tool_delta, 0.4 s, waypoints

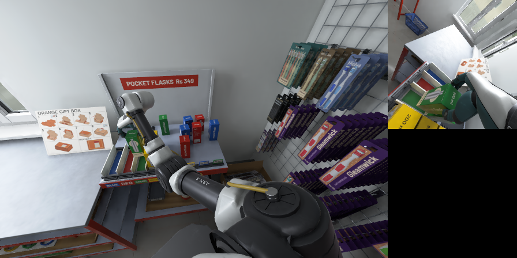R -313 450 482, -2 99 17, -99 0 -14, 51, tips 15 13 124, 24 79 125, 7 79 125, -10 42 56, -22 42 51. Base. Head -40 40. Camera 674, 0 65 76, 100 0 0

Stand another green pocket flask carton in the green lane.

R503500513500500500486t501511499i499494499m500494499r500499501l501498501 B501500500 E501500
